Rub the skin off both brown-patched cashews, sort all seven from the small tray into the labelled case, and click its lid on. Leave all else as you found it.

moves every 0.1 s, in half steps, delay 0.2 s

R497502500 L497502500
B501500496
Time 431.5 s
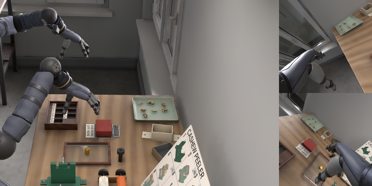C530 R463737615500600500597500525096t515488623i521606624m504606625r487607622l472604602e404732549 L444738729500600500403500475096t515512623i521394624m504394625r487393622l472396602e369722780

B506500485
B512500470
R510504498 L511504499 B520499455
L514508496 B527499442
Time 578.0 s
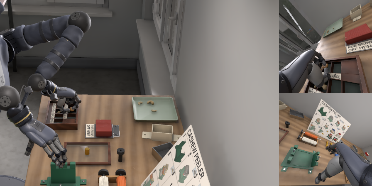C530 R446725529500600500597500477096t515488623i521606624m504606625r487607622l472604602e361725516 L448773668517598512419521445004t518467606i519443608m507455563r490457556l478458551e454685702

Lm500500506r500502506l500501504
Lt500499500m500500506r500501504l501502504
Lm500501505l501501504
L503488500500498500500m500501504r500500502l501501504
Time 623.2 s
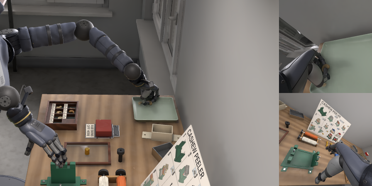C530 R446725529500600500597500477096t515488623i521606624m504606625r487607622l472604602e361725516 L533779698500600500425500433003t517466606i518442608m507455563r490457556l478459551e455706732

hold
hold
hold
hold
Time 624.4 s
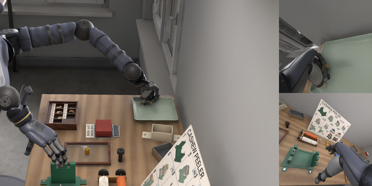C530 R446725529500600500597500477096t515488623i521606624m504606625r487607622l472604602e361725516 L533779698500600500425500433003t517466606i518442608m507455563r490457556l478459551e455706732

Lt501496498i501506497
hold
hold
hold
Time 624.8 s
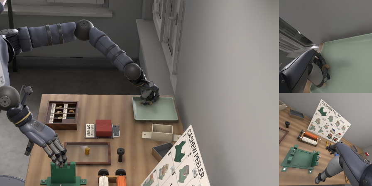C530 R446725529500600500597500477096t515488623i521606624m504606625r487607622l472604602e361725516 L533779698500600500425500433003t518466606i518442608m507455563r490457556l478459551e455706732

hold
hold
hold
hold
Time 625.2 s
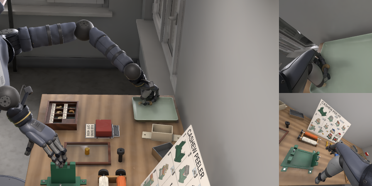C530 R446725529500600500597500477096t515488623i521606624m504606625r487607622l472604602e361725516 L533779698500600500425500433003t518466606i518442608m507455563r490457556l478459551e455706732

hold
hold
hold
hold
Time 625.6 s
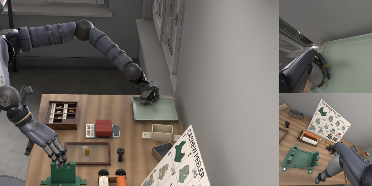C530 R446725529500600500597500477096t515488623i521606624m504606625r487607622l472604602e361725516 L533779698500600500425500433003t518466606i518442608m507455563r490457556l478459551e455706732

hold
hold
hold
hold
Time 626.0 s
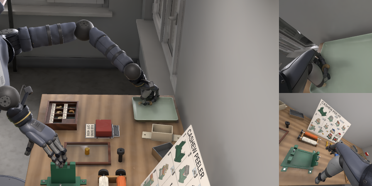C530 R446725529500600500597500477096t515488623i521606624m504606625r487607622l472604602e361725516 L533779698500600500425500433003t518466606i518442608m507455563r490457556l478459551e455706732

hold
hold
hold
hold
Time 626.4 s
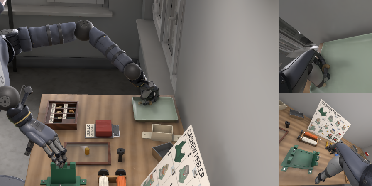C530 R446725529500600500597500477096t515488623i521606624m504606625r487607622l472604602e361725516 L533779698500600500425500433003t518466606i518442608m507455563r490457556l478459551e455706732

hold
hold
hold
hold
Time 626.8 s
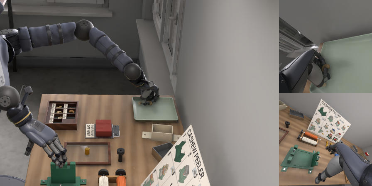C530 R446725529500600500597500477096t515488623i521606624m504606625r487607622l472604602e361725516 L533779698500600500425500433003t518466606i518442608m507455563r490457556l478459551e455706732

hold
hold
hold
hold
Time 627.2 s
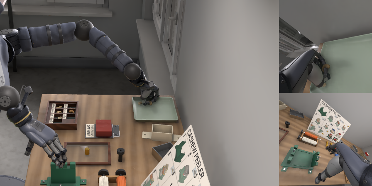C530 R446725529500600500597500477096t515488623i521606624m504606625r487607622l472604602e361725516 L533779698500600500425500433003t518466606i518442608m507455563r490457556l478459551e455706732

hold
hold
hold
hold
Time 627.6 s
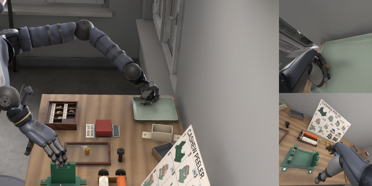C530 R446725529500600500597500477096t515488623i521606624m504606625r487607622l472604602e361725516 L533779698500600500425500433003t518466606i518442608m507455563r490457556l478459551e455706732

hold
hold
hold
hold
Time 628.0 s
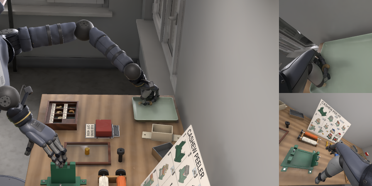C530 R446725529500600500597500477096t515488623i521606624m504606625r487607622l472604602e361725516 L533779698500600500425500433003t518466606i518442608m507455563r490457556l478459551e455706732

hold
hold
hold
hold
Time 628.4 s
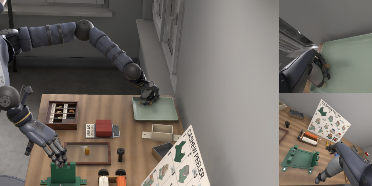C530 R446725529500600500597500477096t515488623i521606624m504606625r487607622l472604602e361725516 L533779698500600500425500433003t518466606i518442608m507455563r490457556l478459551e455706732

hold
hold
hold
L496476499
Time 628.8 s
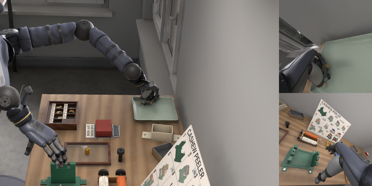C530 R446725529500600500597500477096t515488623i521606624m504606625r487607622l472604602e361725516 L533779698500600500425500433003t518466606i518442608m507455563r490457556l478459551e455706732

L488448495500506500500e490466515
L462430480500524500500t499498498i501505498
L429432466500544500500t499500499i501503499m500500501r500500501
L406454456500558500500t499499499m500500502r500501502l500500501
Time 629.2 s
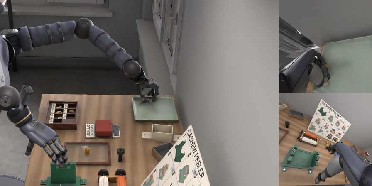C530 R446725529500600500597500477096t515488623i521606624m504606625r487607622l472604602e361725516 L532774698500600500424500435003t518466606i518442608m507455563r490457556l478459551e454703733

L396480450500566500500i501504498
L391496446500570500500t500497498i501505497e463490561
L391500443499570502500m500500499r500500499l500500499e467492551
L388500443499570502500t500496498i500506497r500499498e471498543
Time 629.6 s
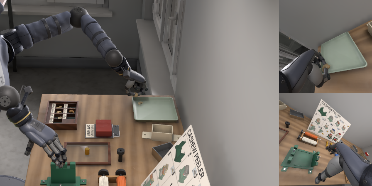C530 R446725529500600500597500477096t515488623i521606624m504606625r487607622l472604602e361725516 L514764689500600501405501469004t517467606i519442608m507455565r490458558l478459552e447697747

L389502445499570502500m500500498e474502536
L389502445499570502500t500496497i501506497
L391502443499572502500
L391500443499572502500
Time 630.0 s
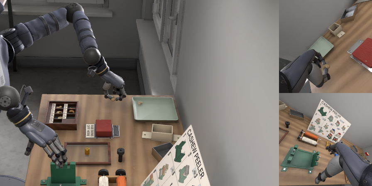C530 R446725529500600500597500477096t515488623i521606624m504606625r487607622l472604602e361725516 L491764677501600500402501519003t518467606i518442608m507455564r490457556l478459551e441696756

L391502443500568500500e498494499
L394512446500560500500
L401520449500552503500
L426526463500532503500
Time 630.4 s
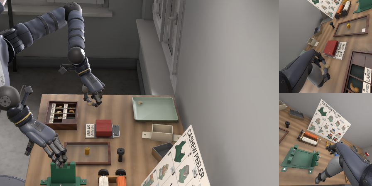C530 R446725529500600500597500477096t515488623i521606624m504606625r487607622l472604602e361725516 L468764665501600500424501565003t518466606i519442608m507455563r490457556l478459551e438696759

L454526477499514502500
L478516489t500497498
Lt500499499i501504498
Lt500500499m500500502r500501501l501500501
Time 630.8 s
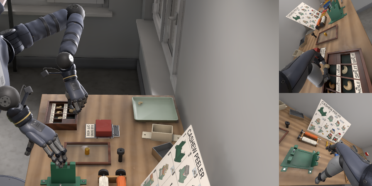C530 R446725529500600500597500477096t515488623i521606624m504606625r487607622l472604602e361725516 L452769656500600500443500582003t518466606i519442608m507455563r490457556l478459551e442697754

Li500503498m500501503r500501502
Lr500501502l501501502
Li500503499m500500502
hold
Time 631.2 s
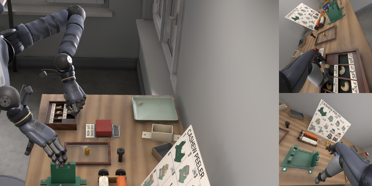C530 R446725529500600500597500477096t515488623i521606624m504606625r487607622l472604602e361725516 L451769656500600500443500582004t518467606i518442608m507456565r490458558l478459552e443698754

hold
hold
hold
hold
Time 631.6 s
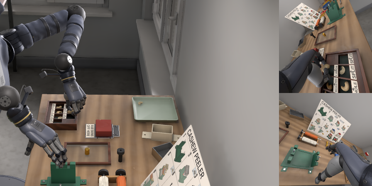C530 R446725529500600500597500477096t515488623i521606624m504606625r487607622l472604602e361725516 L451769656500600500443500582004t518467606i518442608m507456566r490458558l479460553e443698754

hold
hold
hold
hold
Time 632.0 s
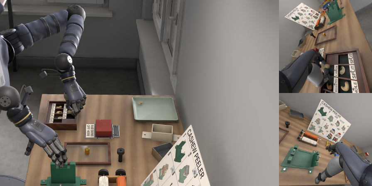C530 R446725529500600500597500477096t515488623i521606624m504606625r487607622l472604602e361725516 L451769656500600500443500582004t518467606i518442608m507456566r490458558l479460553e443698754

hold
hold
hold
hold
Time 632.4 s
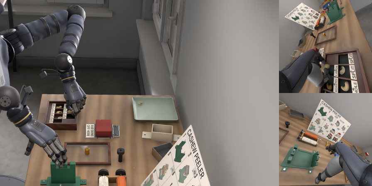C530 R446725529500600500597500477096t515488623i521606624m504606625r487607622l472604602e361725516 L451769656500600500443500582004t518467606i518442608m507456566r490458558l479460553e443698754

hold
hold
hold
hold
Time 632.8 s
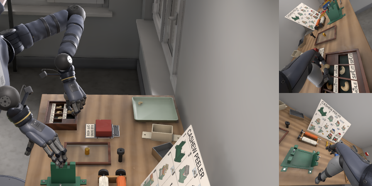C530 R446725529500600500597500477096t515488623i521606624m504606625r487607622l472604602e361725516 L451769656500600500443500582004t518467606i518442608m507456566r490458558l479460553e443698754

hold
hold
hold
hold
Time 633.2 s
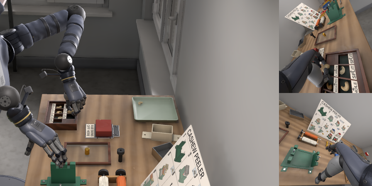C530 R446725529500600500597500477096t515488623i521606624m504606625r487607622l472604602e361725516 L451769656500600500443500582004t518467606i518442608m507456566r490458558l479460553e443698754

hold
hold
hold
hold
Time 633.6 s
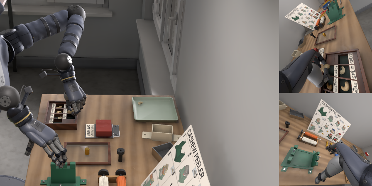C530 R446725529500600500597500477096t515488623i521606624m504606625r487607622l472604602e361725516 L451769656500600500443500582004t518467606i518442608m507456566r490458558l479460553e443698754

hold
hold
hold
hold
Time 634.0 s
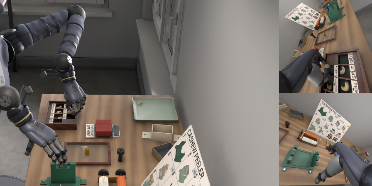C530 R446725529500600500597500477096t515488623i521606624m504606625r487607622l472604602e361725516 L451769656500600500443500582004t518467606i518442608m507456566r490458558l479460553e443698754

hold
hold
L500510500
L500520500
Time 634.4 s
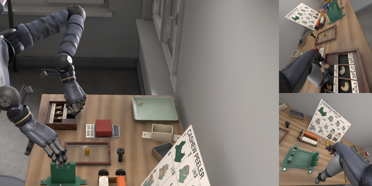C530 R446725529500600500597500477096t515488623i521606624m504606625r487607622l472604602e361725516 L451769656500600500443500582004t518467606i518442608m507456566r490458558l479460553e443698754

L500516500
hold
hold
hold
